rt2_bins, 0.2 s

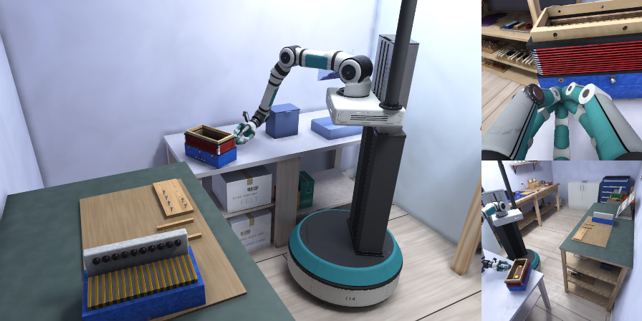R 610 -131 744, 48 83 -29, 30 -47 -83, 4, tips 0 -9 147, 9 -3 146, 5 9 147, -6 8 148, -10 -2 147. Base. Camera 378 1653 1510, 11 -89 -44, -99 -12 -1

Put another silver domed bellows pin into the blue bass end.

0 130 134 125 133 123 121 255 129 126 128 130 127 130 130 130 130 127 129 129 127 128 129 128 128 128
